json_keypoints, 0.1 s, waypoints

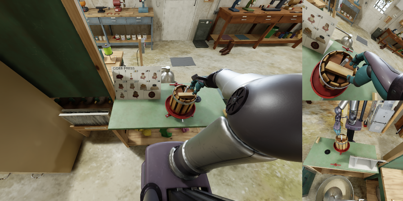R 446 -135 285, 1 12 -99, 99 -10 0, 31, tips 15 24 124, 24 70 125, 6 70 125, -10 40 66, -22 39 59. Base. Camera 14 151 773, 59 -2 -81, -3 -100 0
{"arm": {"points": [445.1, -149.0, 403.7, 420.7, -132.4, 284.6, 471.8, -137.7, 284.5], "thumb": [14.6, 23.5, 123.9], "index": [23.7, 70.1, 125.3], "middle": [5.9, 69.8, 125.1], "ring": [-10.0, 40.0, 66.1], "little": [-21.7, 38.8, 59.4]}, "base": [0.0, 0.0, 0.000]}

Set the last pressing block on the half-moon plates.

{"arm": {"points": [429.5, -201.6, 390.9, 408.9, -175.2, 271.6, 462.4, -205.0, 271.5], "thumb": [14.6, 18.5, 123.9], "index": [23.7, 75.1, 125.3], "middle": [5.9, 74.8, 125.1], "ring": [-10.1, 39.9, 65.5], "little": [-21.4, 38.7, 59.4]}, "base": [-0.1, 0.2, 0.000]}
